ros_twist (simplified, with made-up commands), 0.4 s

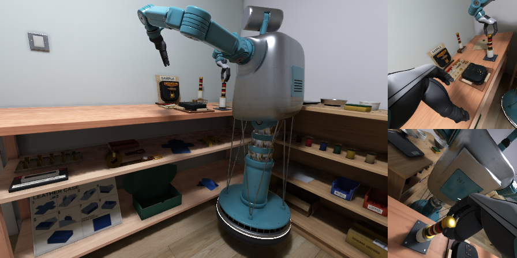R 384 -79 1041, 1 0 -100, -95 30 -1, 25, tips 14 26 124, 24 67 125, 6 66 125. L 356 450 1102, -19 -28 -94, -82 58 0, 81, tips 15 1 124, 21 -95 126, 5 -95 125. Base. Camera -459 1005 996, 70 -67 -24, -68 -73 5

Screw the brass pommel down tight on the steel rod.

right_twist: {linear: {x: -0.002, y: -0.002, z: -0.001}, angular: {x: 0.00, y: 0.01, z: -2.05}}
right_gripper: {position: 0.010}
right_thumb: {thumb_x: 0.000, thumb_y: 0.000, thumb_z: 0.000}
right_index: {index_x: 0.000, index_y: 0.000, index_z: 0.000}
right_middle: {middle_x: 0.000, middle_y: 0.000, middle_z: 0.000}
left_twist: {linear: {x: 0.000, y: 0.000, z: 0.000}, angular: {x: 0.00, y: 0.00, z: 0.00}}
left_gripper: {position: 0.081}
left_thumb: {thumb_x: 0.000, thumb_y: 0.000, thumb_z: 0.000}
left_index: {index_x: 0.000, index_y: 0.000, index_z: 0.000}
left_middle: {middle_x: 0.000, middle_y: 0.000, middle_z: 0.000}
cmd_vel: {linear: {x: 0.000, y: 0.000}, angular: {z: 0.000}}
